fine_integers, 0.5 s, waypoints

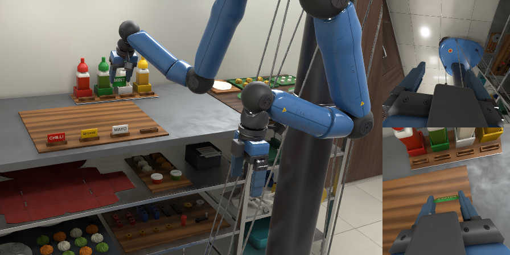R 338 -610 143, 4 -41 -91, -100 -10 0, 55. L 222 216 114, 0 0 -100, 0 -100 0, 94. Base. Camera 779 1113 673, -37 -85 -38, -92 38 7
33788,-61046,14295,20876,-18929,4552,5512,22199,21596,11407,31412,0,16,9400,0,0,0

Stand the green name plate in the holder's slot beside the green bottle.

35194,-73497,10295,20969,-18800,4616,5120,22233,21576,11429,31421,2,10,9400,-20,0,1
